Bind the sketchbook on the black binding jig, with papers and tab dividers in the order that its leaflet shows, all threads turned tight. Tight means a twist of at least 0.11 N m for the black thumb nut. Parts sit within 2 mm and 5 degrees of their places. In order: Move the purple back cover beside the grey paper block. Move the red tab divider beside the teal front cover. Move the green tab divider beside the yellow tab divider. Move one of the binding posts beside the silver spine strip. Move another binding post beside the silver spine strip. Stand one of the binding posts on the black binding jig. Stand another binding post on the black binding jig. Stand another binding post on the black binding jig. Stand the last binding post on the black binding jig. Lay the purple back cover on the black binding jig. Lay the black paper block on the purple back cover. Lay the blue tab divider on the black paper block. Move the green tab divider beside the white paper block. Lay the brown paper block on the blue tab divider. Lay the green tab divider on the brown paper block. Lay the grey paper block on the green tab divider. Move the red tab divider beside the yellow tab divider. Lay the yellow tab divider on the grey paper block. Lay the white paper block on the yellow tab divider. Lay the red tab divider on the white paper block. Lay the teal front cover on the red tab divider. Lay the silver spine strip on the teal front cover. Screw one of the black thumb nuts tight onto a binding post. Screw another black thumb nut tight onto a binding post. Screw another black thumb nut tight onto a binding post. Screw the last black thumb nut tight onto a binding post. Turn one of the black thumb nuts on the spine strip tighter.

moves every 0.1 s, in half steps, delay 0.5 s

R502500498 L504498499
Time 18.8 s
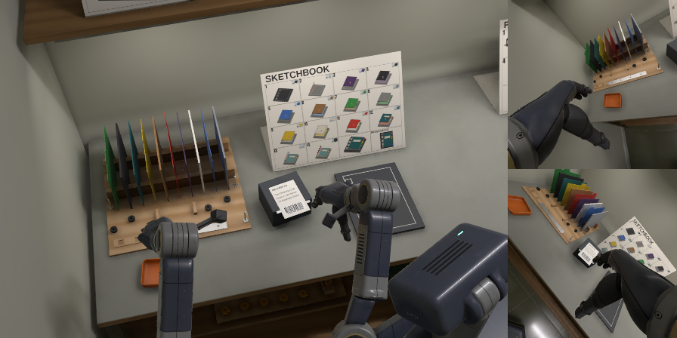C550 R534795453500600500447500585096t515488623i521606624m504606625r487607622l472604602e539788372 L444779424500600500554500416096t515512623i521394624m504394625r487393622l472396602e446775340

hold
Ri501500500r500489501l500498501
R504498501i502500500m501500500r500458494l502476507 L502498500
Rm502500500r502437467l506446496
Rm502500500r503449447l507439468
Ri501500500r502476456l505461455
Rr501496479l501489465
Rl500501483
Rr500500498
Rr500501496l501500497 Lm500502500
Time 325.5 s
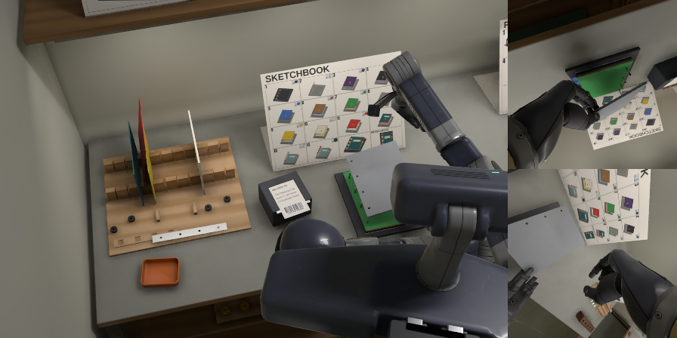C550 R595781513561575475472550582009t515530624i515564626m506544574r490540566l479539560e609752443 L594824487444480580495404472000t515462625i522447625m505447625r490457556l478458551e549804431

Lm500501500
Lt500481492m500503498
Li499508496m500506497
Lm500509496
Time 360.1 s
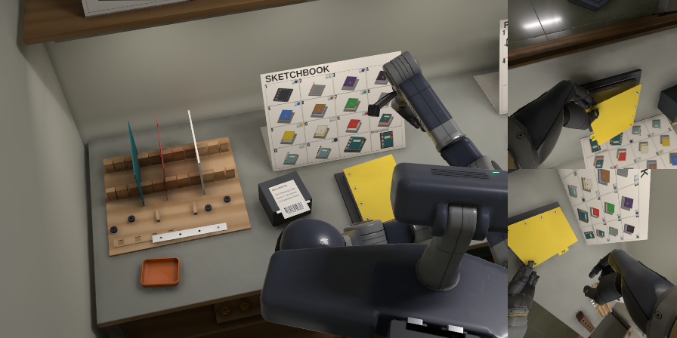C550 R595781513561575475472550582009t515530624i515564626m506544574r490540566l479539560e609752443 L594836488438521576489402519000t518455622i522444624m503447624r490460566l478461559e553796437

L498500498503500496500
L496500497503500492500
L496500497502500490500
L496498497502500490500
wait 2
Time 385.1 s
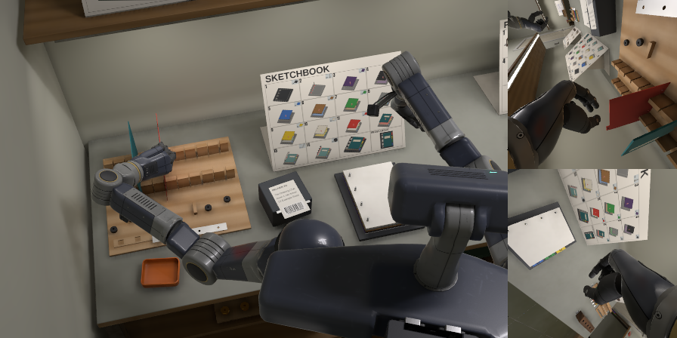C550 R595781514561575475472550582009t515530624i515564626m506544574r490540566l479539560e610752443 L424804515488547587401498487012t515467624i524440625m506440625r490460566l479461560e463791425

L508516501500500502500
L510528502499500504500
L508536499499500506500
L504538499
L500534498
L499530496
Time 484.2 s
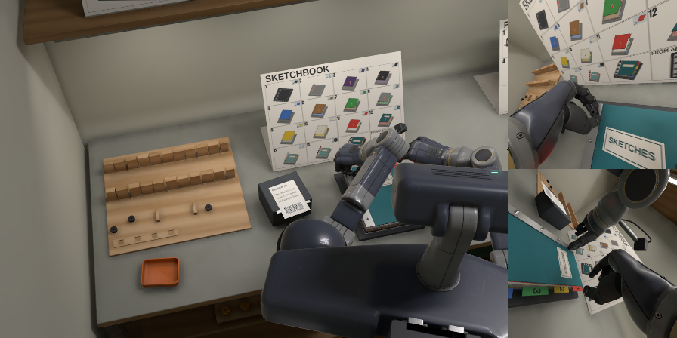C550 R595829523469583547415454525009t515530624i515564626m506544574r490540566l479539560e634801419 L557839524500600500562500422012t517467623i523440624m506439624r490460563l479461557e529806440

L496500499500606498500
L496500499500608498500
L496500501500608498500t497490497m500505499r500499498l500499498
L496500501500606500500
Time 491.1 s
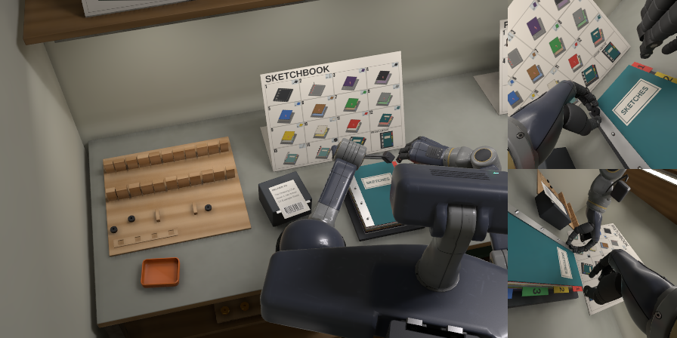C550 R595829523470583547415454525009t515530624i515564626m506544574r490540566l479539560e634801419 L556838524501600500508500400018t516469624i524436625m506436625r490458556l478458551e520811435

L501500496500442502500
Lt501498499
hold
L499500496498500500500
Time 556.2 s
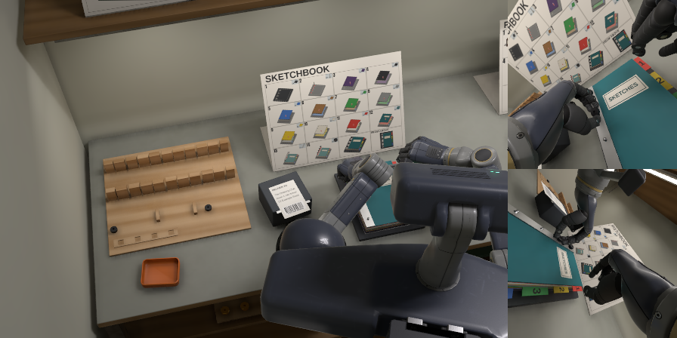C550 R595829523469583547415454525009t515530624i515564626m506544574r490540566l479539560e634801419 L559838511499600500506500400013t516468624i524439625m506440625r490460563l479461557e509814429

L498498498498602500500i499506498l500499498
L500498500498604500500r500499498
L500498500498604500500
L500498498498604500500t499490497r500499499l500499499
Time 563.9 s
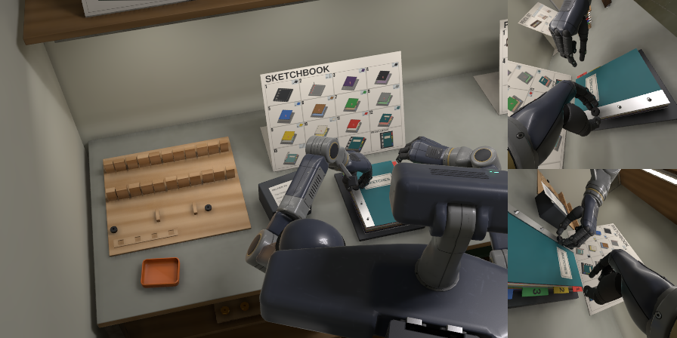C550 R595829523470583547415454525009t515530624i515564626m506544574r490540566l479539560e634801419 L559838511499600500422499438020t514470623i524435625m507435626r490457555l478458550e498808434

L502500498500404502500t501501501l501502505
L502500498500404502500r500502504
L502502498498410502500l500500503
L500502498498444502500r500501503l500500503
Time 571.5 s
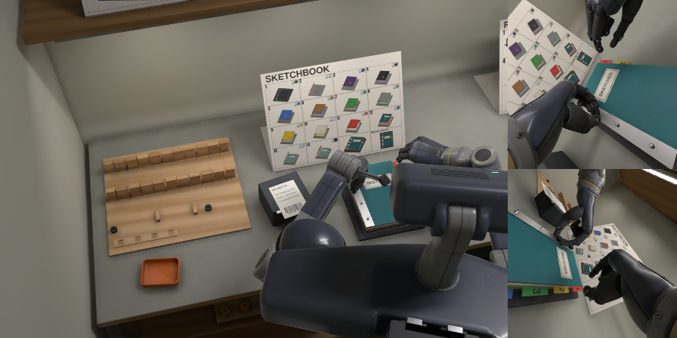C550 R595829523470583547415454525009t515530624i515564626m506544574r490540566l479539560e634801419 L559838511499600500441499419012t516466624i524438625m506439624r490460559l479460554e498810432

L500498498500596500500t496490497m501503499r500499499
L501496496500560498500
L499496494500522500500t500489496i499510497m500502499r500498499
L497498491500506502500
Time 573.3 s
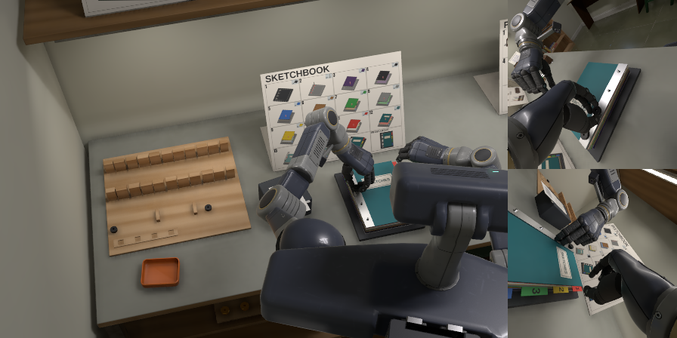C550 R595829523470583547415454525009t515530624i515564626m506544574r490540566l479539560e634801419 L560838512502600501408501539010t514465623i524436625m506444623r490457556l478458551e505788456

L497498491500470502500t500501500i500499500m500499500
L497498491500436502500t500503500i500497500m500497500
L497498493500408502500i500497500m500497500
L499500494500398500500t501501500
L501500496500416498500i500501500m500499500
L502498498500458498500
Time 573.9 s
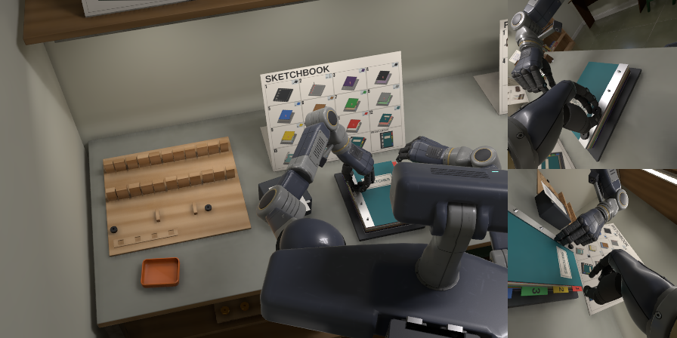C550 R595829523470583547415454525009t515530624i515564626m506544574r490540566l479539560e634801419 L559838512501600500406501534011t514466624i524435626m506444623r490457556l478458551e502791454

L502498498502488500500
hold
L498498498500500500500
Lt501501501i500506500m501496502r500503510l501503509
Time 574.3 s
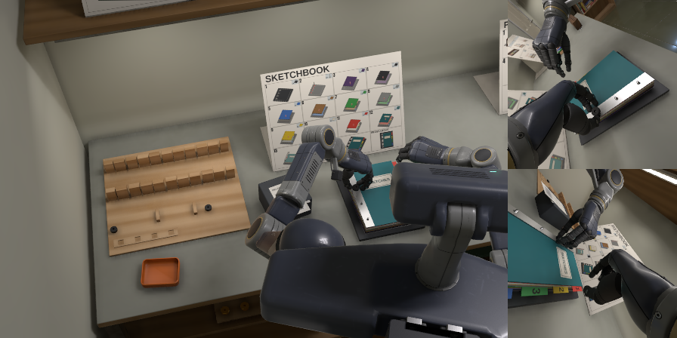C550 R595829523470583547415455525009t515530624i515564626m506544574r490540566l479539560e634801419 L559838511500600500405500470017t514468624i524433626m506439623r490457556l478458551e496804439

hold
L500500498500502500500i500503500e495492507
L500500498500506500500t502488497i499504498m500505499r500500502l500500501
L500498498500510500500t503477492i498509496m499511496r500500497l500500498
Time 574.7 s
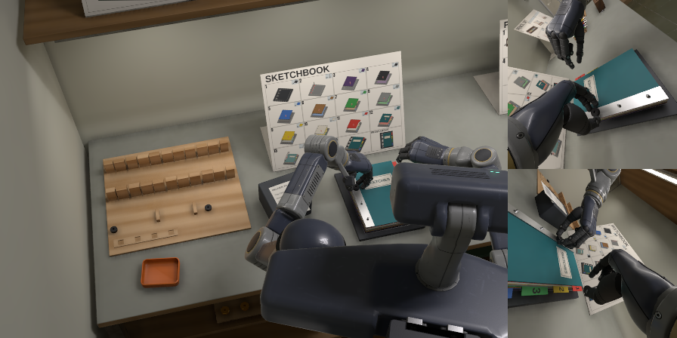C550 R595829523470583547415454525009t515530624i515564626m506544574r490540566l479539560e634801419 L559838511500600500409500459017t514469624i524434626m506439623r490457556l478458551e496805438

L500498498500514500500t503476491i498511496m499511496l501500497
L500498498502530500500t502483494i498509497m500507497r500500497
L500498498502558500500t501483494i498510497m500508497r500500497l501499497
L500498500500578500500t500484494
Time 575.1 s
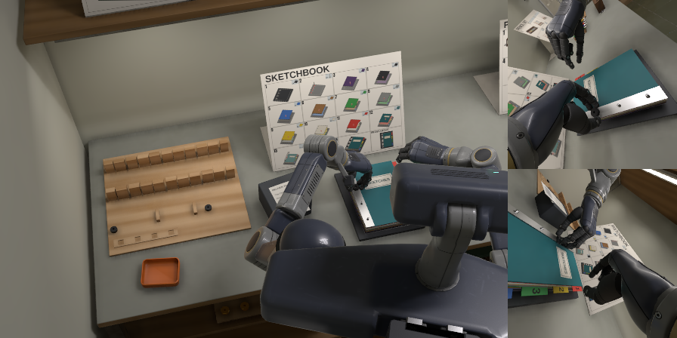C550 R595829523470583547415454525009t515530624i515564626m506544574r490540566l479539560e634801419 L559838511500600500408500460018t515470625i524439626m506435625r490460565l479461559e495804439

L500498500500586500500m500507497r500500497l500500498
L500498498500572500500t496484494m500505498r500499497l500500498
L501496496500536500500t495483494i499512496m500505498l500500498
L501496494500510500500t495481493i499513496m500505498r500499498l500499498
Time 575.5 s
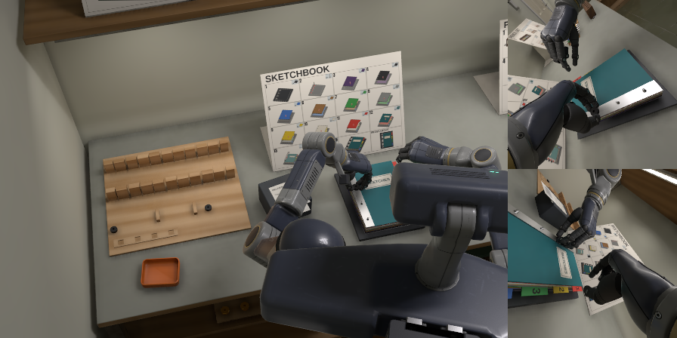C550 R595829523470583547415455525009t515530624i515564626m506544574r490540566l479539560e634801419 L559838511500600500402500479012t516465624i523439625m506439624r490460562l479461556e496800444

Lt495480492i498514495r500499498
L501498496t494481493i498512496l500499499
Lt494483494r499499499l500499499
Lt494484494i498511496m501504498r499499499
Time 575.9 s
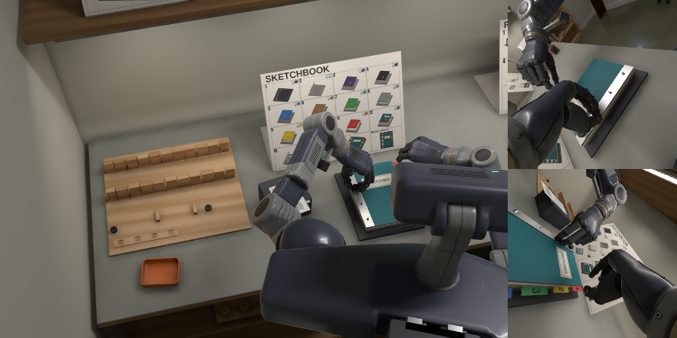C550 R595829523470583547415455525009t515530624i515564626m506544574r490540566l479539560e634801419 L559838511500600500405500532011t519465624i523438626m506441624r490459559l479461553e503790455

Lt495486495i498510497
L501498496500496500500t498494498i499504499m500502499
L501498496500490500500t501500500i500499500m499500500r501501500
L501498496500464500500t501501500i500498500m500498500
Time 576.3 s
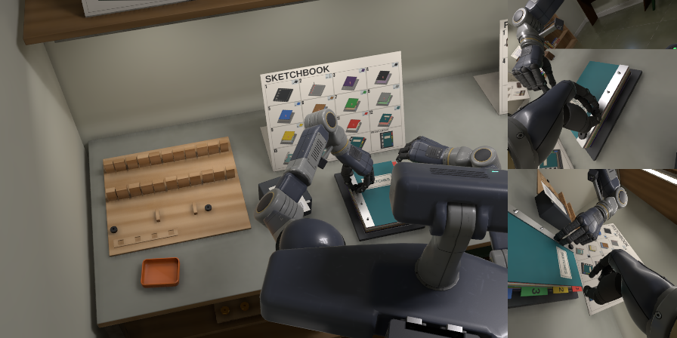C550 R595829523470583547415455525009t515530624i515564626m506544574r490540566l479539560e634801419 L559838511500600500406501534010t518465624i524438625m505441624r490458557l479460552e503790455

L499496496502430502500t500502500i500497500m500497500
L499498496502412500500t500502500i500497500m500496500e463558437
L501500496500408500500i500498500m500498500
L501500496500434498500
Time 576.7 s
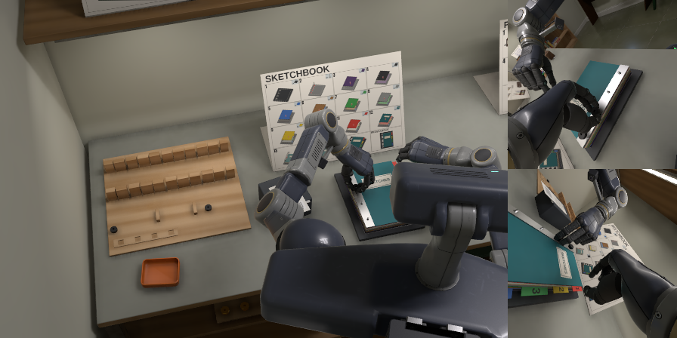C550 R595829523470583547415454525009t515530624i515564626m506544574r490540566l479539560e634801419 L559838511500600500405500531012t517466624i524438626m505440624r490458556l478459551e502791454

L502498498500472498500t499502500r500500503l500501501
Lt498502500m501499501r499501504l500502505
Lt498502500
Lt498499500i500503500m501500501r499501508l501501507
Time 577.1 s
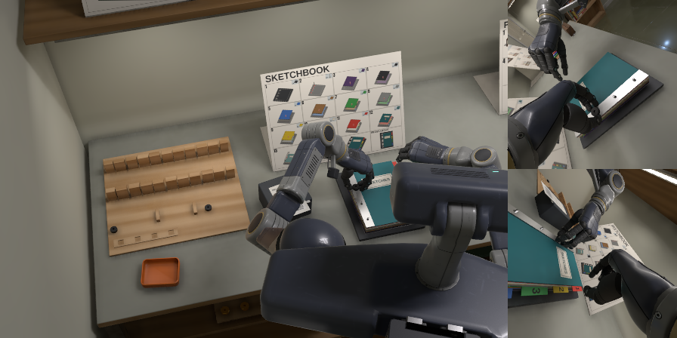C550 R595829523470583547415454525009t515530624i515564626m506544574r490540566l479539560e634801419 L559838511500600500402500479018t517468624i524434626m505437624r491459556l478459551e495802441

Lt499495500i500506500m500505500r500500506
L501498496500502500500i500506500m500505500
L500498498500504500500t500494499i499504499m500503499
L500500498500506500500t501486495i499506497m500506497r500500498l500500498
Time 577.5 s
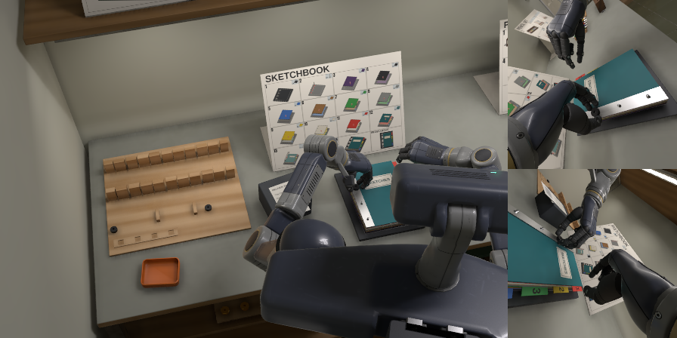C550 R595829523470583547415454525009t515530624i515564626m506544574r490540566l479539560e634801419 L559838511500600500409500459020t516470624i524434626m506436625r490459559l478461554e495804439

L500500498502510500500t502481493i498508497m500508496r500500497l501500497
L500498498502516500500
L500498498500538500500t502480493i498511497m499510496r500500497l501499497
L500498498500566502500i498512496r500500497
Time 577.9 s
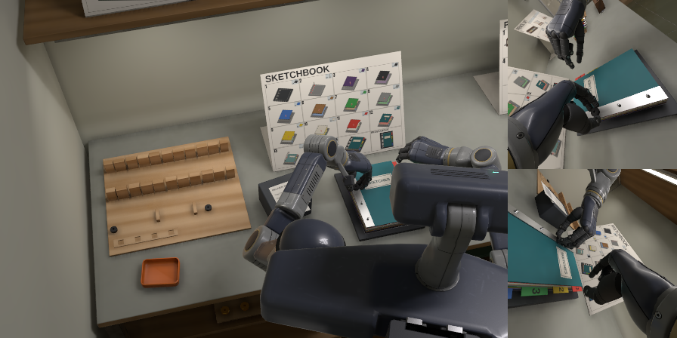C550 R595829523470583547415455525009t515530624i515564626m506544574r490540566l479539560e634801419 L559838511500600500408500460015t515468625i524439626m506438626r490460566l479461560e495804439

L500498498500584502500l500500498
L500498498500586500500t499482493m500507497r500500497l500500498
L501498496500562498500t495484494i499511496m501505498l500500498
Lt491485494m501503498r500499497l500499498
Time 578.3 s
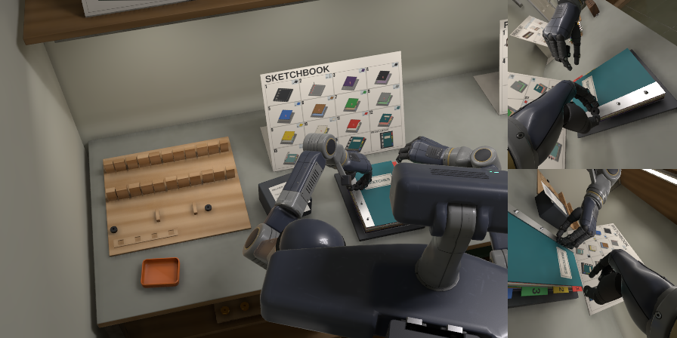C550 R595829523470583547415455525009t515530624i515564626m506544574r490540566l479539560e634801419 L559838511500600500404500470012t516465624i524438625m506439625r490460563l479461557e496802442

Lt492486495i500513496m501501500l500499498
L497498491500502502500
L499498494t492486495r500499499l500499499
Lt499488496i500513496l500499499
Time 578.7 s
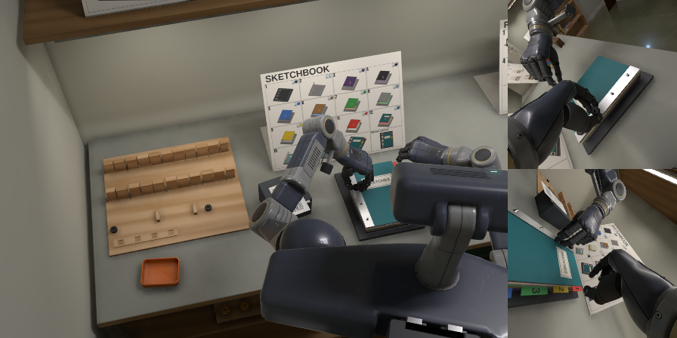C550 R595829523470583547415455525009t515530624i515564626m506544574r490540566l479539560e634801419 L559838512500600500404500528011t521465624i523435626m505443624r490460559l479461554e503790454

L501498496500500500500t505490497i499512497m499502499r499499499
Lm499502498r499499499
Lt507490497i498512497m500503499
Lr500499499
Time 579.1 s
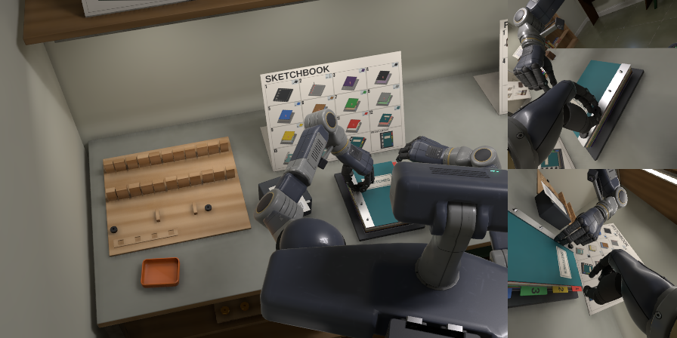C550 R595829523470583547415455525009t515530624i515564626m506544574r490540566l479539560e634801419 L560838512501600501406501534010t512463623i523434626m506443624r490459557l479459552e503790455

hold
L495498493500496502500t503495499i499506499m499500500
L493498491500492502500t499500500i500499500m500499500r500501500
L494498489500470502500t500502500i500498500m500497500
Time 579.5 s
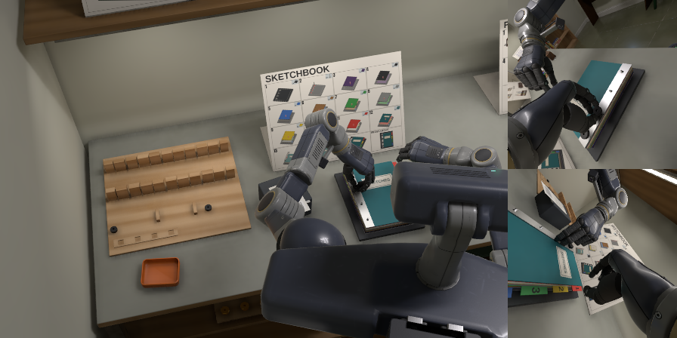C550 R595829523470583547415454525009t515530624i515564626m506544574r490540566l479539560e634801419 L560838512501600501406501534006t510462622i524436626m506445623r490458556l478458551e503790455

L495498491500436502500t501503500i500497500m500496500
L497500493500412502500t501504500i500496500m500495500
L499500494500404500500
L501500494500424498500m500498500
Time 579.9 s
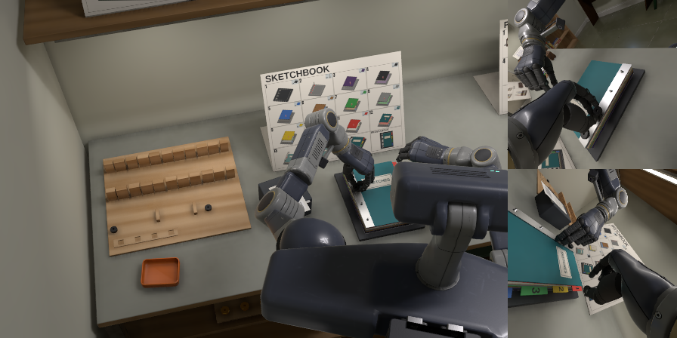C550 R595829523470583547415454525009t515530624i515564626m506544574r490540566l479539560e634801419 L560838512501600501405501532006t510462623i524436627m506446623r490457556l478458551e503790454

L503498496500462498500
hold
Lm500500499
Lt501500500
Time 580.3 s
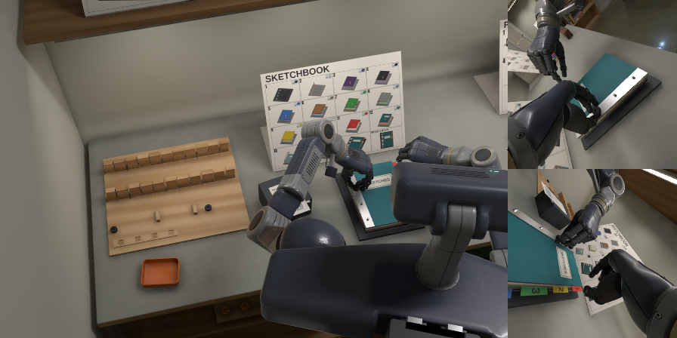C550 R595829523470583547415455525009t515530624i515564626m506544574r490540566l479539560e634801419 L559838511499600500401499483014t509466623i524432627m506441623r490458556l478458551e496802442

Lt506502501i500506498m501496502r500502510l501502509
L500498498500502500500t506493499i499510497m500501501r500501509l501502507
L500500498500504500500t505488497i499512497m500504500r500500503l500501503
L500500498500506500500i499507498r500500497l500500498
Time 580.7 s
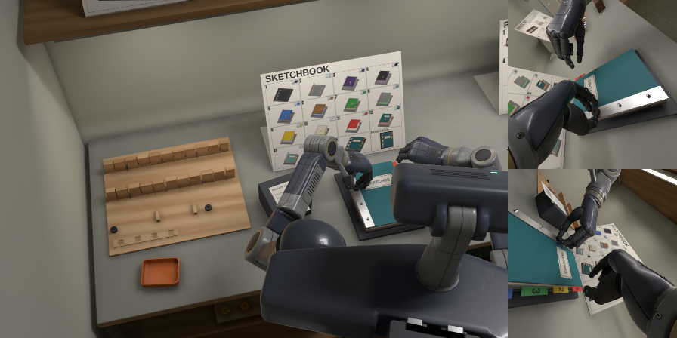C550 R595829523470583547415454525009t515530624i515564626m506544574r490540566l479539560e634801419 L559838511500600500409500459017t509467623i524431627m506439623r490458556l478458551e496805438

L500498498500508500500t503486495i499507498m500506498r500500497
L500498498500514500500t503483494i499509497m500507497r500500497l501499498e496488514
L500498498502532500500t503481493i499510497l501499498
L500498498500562500500t502480493i498511497m500508497r500499497l501499498
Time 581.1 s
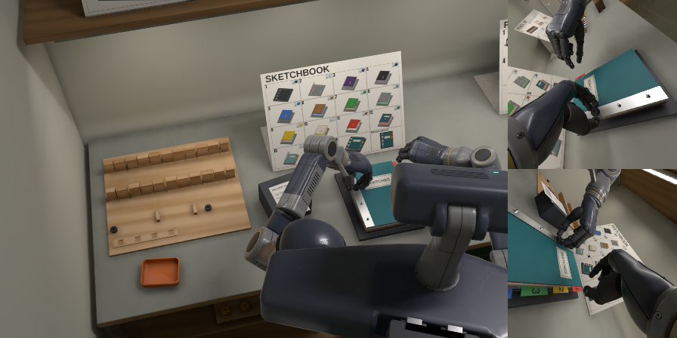C550 R595829523470583547415455525009t515530624i515564626m506544574r490540566l479539560e634801419 L559838511500600500408500460014t514467623i523437625m506438624r490460564l479461558e496805438

L500500498500582500500i498512496l500500498
L500500498500586500500t500480492m500508497r500499498l500500498
L501498496500566500500t498480492i498514495l500499498
L501498496500532500500t498480492r500499499
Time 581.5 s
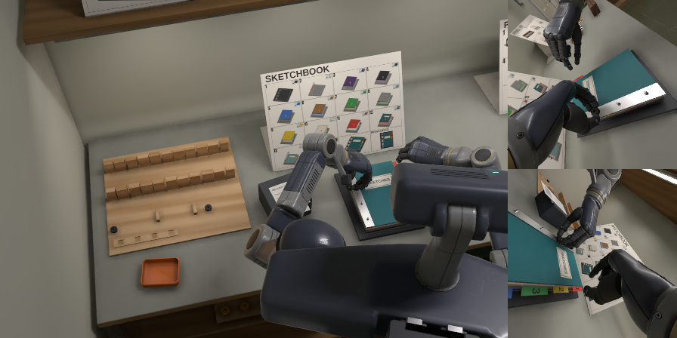C550 R595829523470583547415454525009t515530624i515564626m506544574r490540566l479539560e634801419 L559838511500600500405500469012t515465623i524438625m506439624r490460560l479460555e496802441

Lt497478491i497515495l500499499
Lt496477490r499499499
Lt495478491m500504498r499499499
Lt497489496i499508498m500502499
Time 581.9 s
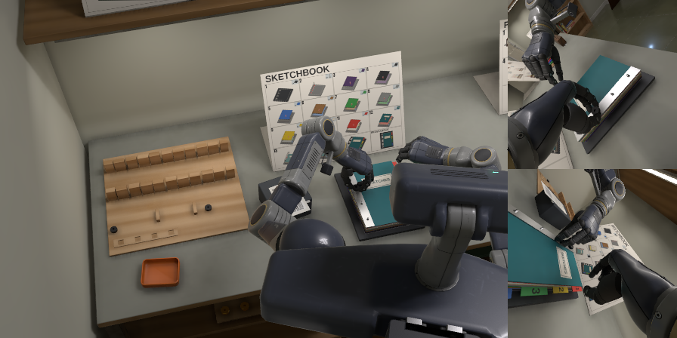C550 R595829523470583547415455525009t515530624i515564626m506544574r490540566l479539560e634801419 L559838511500600500403500526010t518465623i524437625m506442623r490459557l479459552e502791454

Lt500501500i501500500m500501500r501500501
Lt500502500i501499500m500499500r501501501
Lt500503500i500498500m500497500
Lt500503500i500497500m500496500
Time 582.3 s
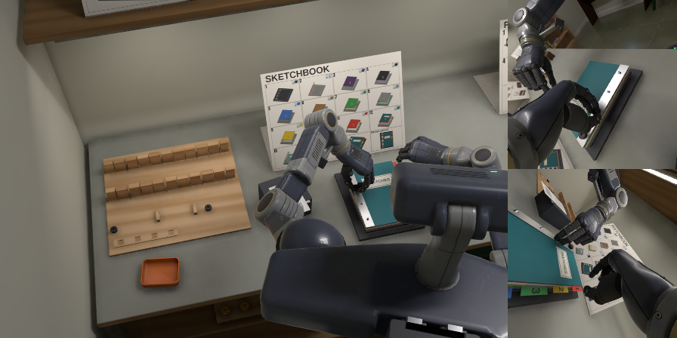C550 R595829523470583547415455525009t515530624i515564626m506544574r490540566l479539560e634801419 L559838511501600500406501534010t519464623i523437626m506442623r490458556l478458551e503790455

Lt500502500
Li500499500
hold
hold
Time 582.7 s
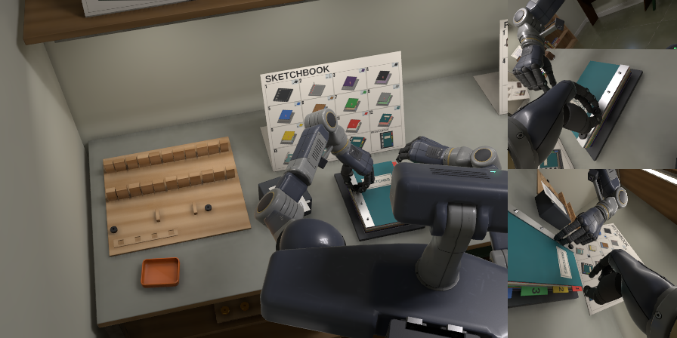C550 R595829523470583547415454525009t515530624i515564626m506544574r490540566l479539560e634801419 L559838511501600500406501534014t519467624i524435626m506441624r491458557l478458551e503790455

hold
hold
hold
Lm501500500
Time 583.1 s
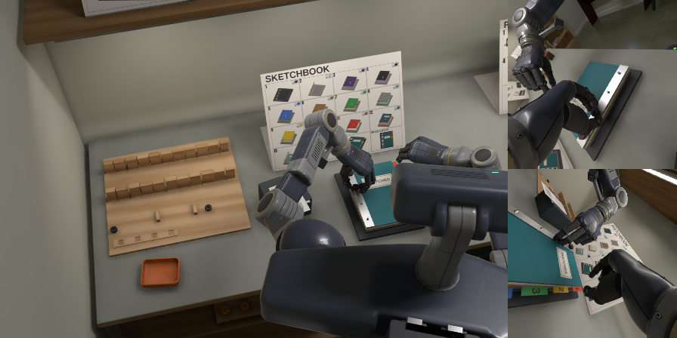C550 R595829523470583547415454525009t515530624i515564626m506544574r490540566l479539560e634801419 L559838511500600500406500534019t519469624i524433626m506438624r491458557l478458551e503790455

hold
Lm501500499
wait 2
L501496496
L501490496m499501500
L498488498
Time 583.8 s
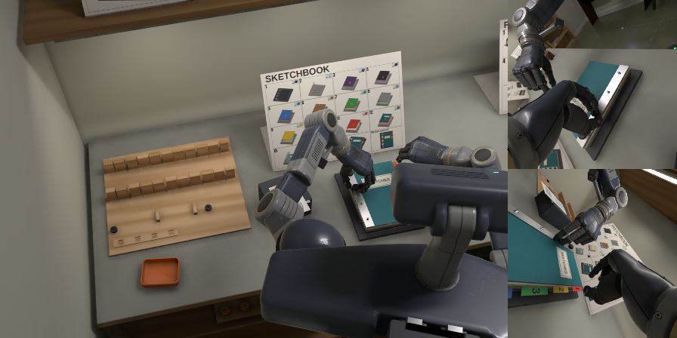C550 R595829523470583547415454525009t515530624i515564626m506544574r490540566l479539560e634801419 L559838511500600500406500533019t519469624i524433626m507437623r491458557l478458551e503790455

L498488498
L500488498t498502500m500498501r500501504l501502502
L500486498t497502501m500497502l500502506
L500486498t497503501m500497502l500501504
L501486496m500498501r499500502l500501502
L501490496t499501500r499500502l500500502
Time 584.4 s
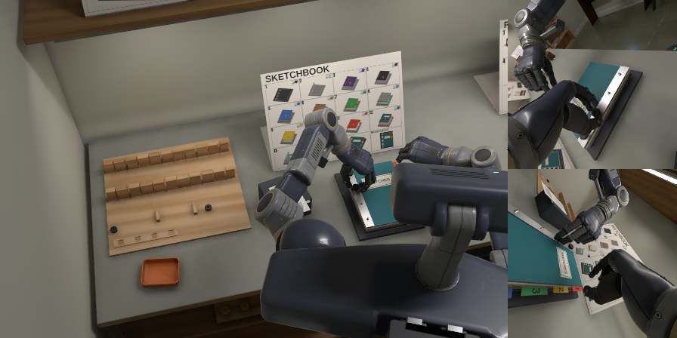C550 R595829523470583547415454525009t515530624i515564626m506544574r490540566l479539560e634801419 L559837511500600500406500533019t519469624i524433626m506438623r491458557l478458551e503790455

Li500501500
Lr500500502l500500502
Lm500499500r500500502l500500502
Lr500500502
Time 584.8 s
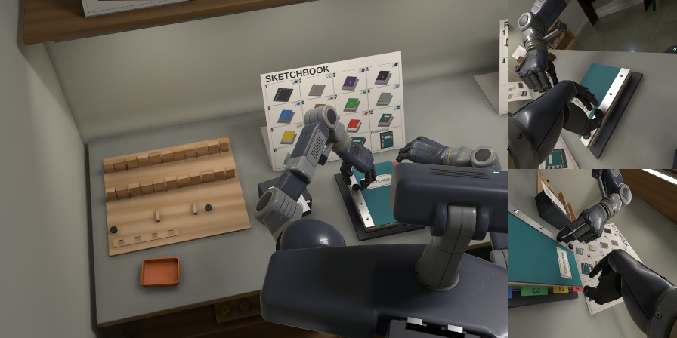C550 R595829523470583547415454525009t515530624i515564626m506544574r490540566l479539560e634801419 L559834511500600500406500534023t516472624i524433626m506435625r491459561l478460555e502789455

L500498498500498500500t500501500i500499499m500498500r500500502
L500498498500492500500l501500501
L501498496502482500500i500499500r500500501
L501498496502474500500e482514485
L500498498500470500500
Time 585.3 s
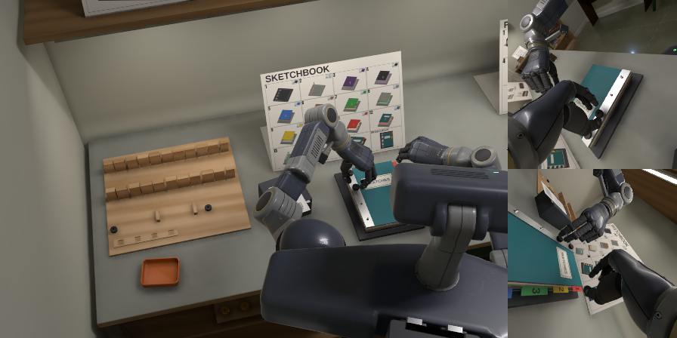C550 R595829523470583547415454525009t515530624i515564626m506544574r490540566l479539560e634801419 L559833511500600500406500533024t515473624i524434626m506434625r490459564l478461558e502789455

L500498498500468500500
L501500496500466500500
L500498498500466500500
L500498498500466500500
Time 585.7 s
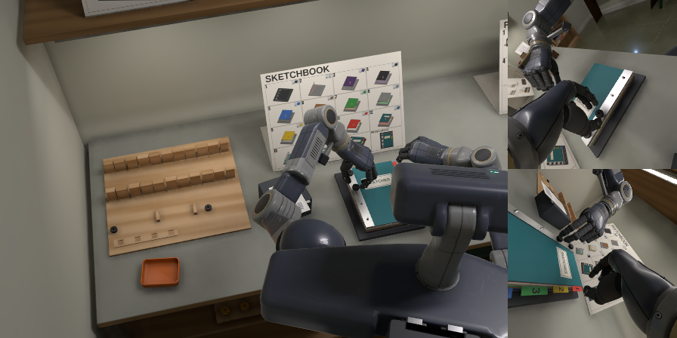C550 R595829523470583547415454525009t515530624i515564626m506544574r490540566l479539560e634801419 L559833511500600500403500524026t515473624i524433625m506432625r490459565l479461559e500791453

L501498496502468500500
L499500496502468500500
L500500498500468500500
L500498498500468500500
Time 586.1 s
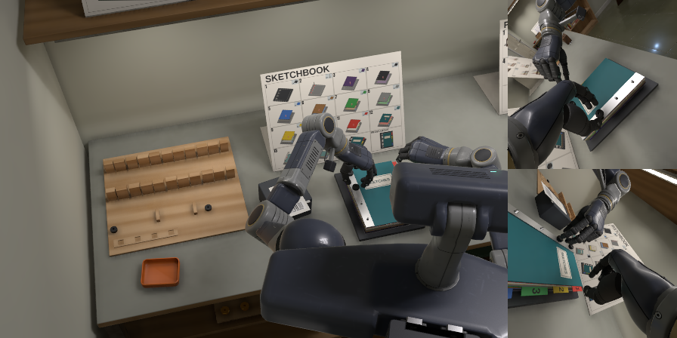C550 R595829523470583547415454525009t515530624i515564626m506544574r490540566l479539560e634801419 L559833511500600500400500499026t515473624i524433626m506432625r490459566l479461559e497796448

L501498496500468500500
L501498496500472500500e496510487
L500498498500480500500
L500498498502488500500
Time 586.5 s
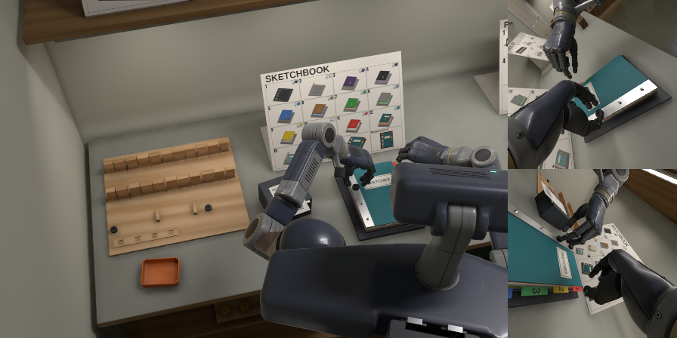C550 R595829523470583547415454525009t515530624i515564626m506544574r490540566l479539560e634801419 L559833511500600500403500474026t515473624i524433626m506432625r490459566l479461559e495801442

hold
L502500498500498500500
hold
L500498498
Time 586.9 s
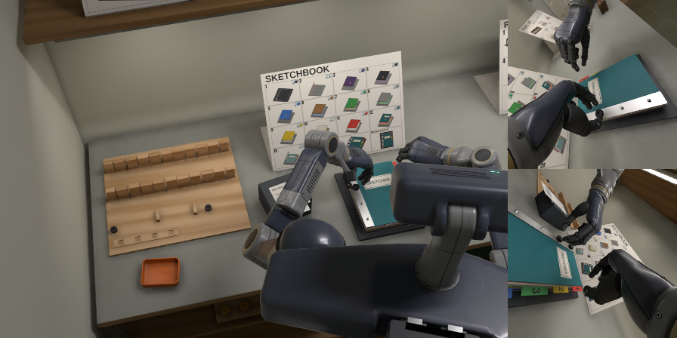C550 R595829523470583547415454525009t515530624i515564626m506544574r490540566l479539560e634801419 L559833511500600500411500453026t515473624i524433626m506432625r490459566l479461559e494804439

hold
hold
hold
L500508498
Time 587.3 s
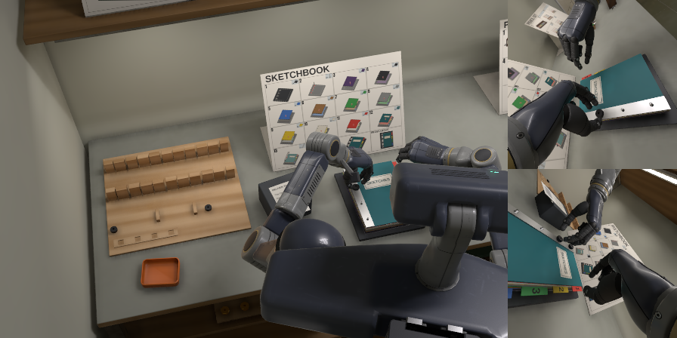C550 R595829523470583547415454525009t515530624i515564626m506544574r490540566l479539560e634801419 L559833511500600500414500450026t515473624i524433626m506432625r490459566l479461559e495804438

L500518498
L501522496
L501520496
L500512498
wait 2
